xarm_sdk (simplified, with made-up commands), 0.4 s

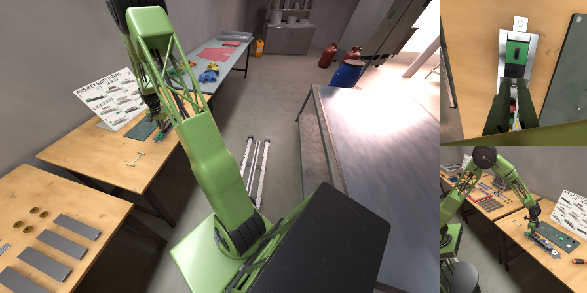R 804 -81 44, 0 0 -100, 63 78 0, 13. Base. Camera -1 141 676, 50 -46 -74, -68 -74 0
arm.set_servo_cartesian([804.3, -80.9, 44.5, 180.0, 0.0, 140.8])
arm.set_gripper_position(108)
base.move(0.0, 0.0, 0.0)

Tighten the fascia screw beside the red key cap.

arm.set_servo_cartesian([804.2, -81.0, 44.6, 179.9, 0.1, 142.5])
